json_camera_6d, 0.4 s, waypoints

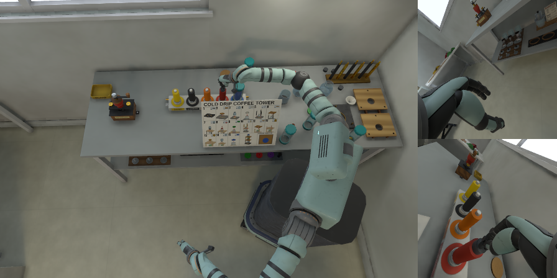R 80 -286 1482, 0 39 92, -84 -50 22, 0, tips 12 44 101, 17 33 101, 4 41 103. L -103 537 1318, 1 40 92, 81 53 -24, 51, tips 13 -8 105, 18 -71 106, 4 -71 105. Base. Camera 1419, -1 -40 -92
{"right": {"position": [0.080, -0.286, 1.482], "rotation": [-0.542, 0.773, -0.330, -0.840, -0.497, 0.216], "gripper": 0.000, "thumb": [0.012, 0.044, 0.101], "index": [0.017, 0.033, 0.101], "middle": [0.004, 0.041, 0.103]}, "left": {"position": [-0.103, 0.537, 1.318], "rotation": [0.584, -0.747, 0.318, 0.812, 0.531, -0.245], "gripper": 0.051, "thumb": [0.013, -0.008, 0.105], "index": [0.018, -0.071, 0.106], "middle": [0.004, -0.071, 0.105]}, "base": [0.000, 0.000, 0.000]}

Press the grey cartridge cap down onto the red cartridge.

{"right": {"position": [0.080, -0.286, 1.484], "rotation": [-0.534, 0.776, -0.335, -0.845, -0.488, 0.216], "gripper": 0.000, "thumb": [0.017, 0.065, 0.087], "index": [0.015, 0.022, 0.094], "middle": [0.004, 0.033, 0.099]}, "left": {"position": [-0.103, 0.536, 1.318], "rotation": [0.579, -0.750, 0.319, 0.815, 0.527, -0.240], "gripper": 0.052, "thumb": [0.013, -0.008, 0.105], "index": [0.018, -0.072, 0.106], "middle": [0.004, -0.071, 0.105]}, "base": [-0.001, 0.000, 0.000]}
